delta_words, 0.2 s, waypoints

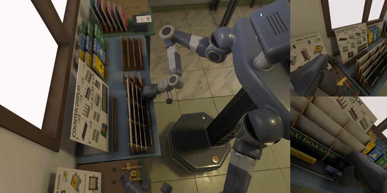R -4 932 504, -21 98 1, -98 -21 5, 5, tips 15 32 124, 16 61 125, 7 43 73, -10 40 65, -21 39 59. L -39 748 63, 7 83 56, 97 9 -25, 57, tips 15 -11 124, 24 -82 125, 6 -83 125, -10 -40 66, -22 -39 60. Base. Camera 1750, -1 87 49, 100 1 0

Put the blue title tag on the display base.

R right 1 up 17 open 4t500497501i500501500m500500501r500500501l500500501 L right 0 open 1t500500500m500500500l500500500 B500500500
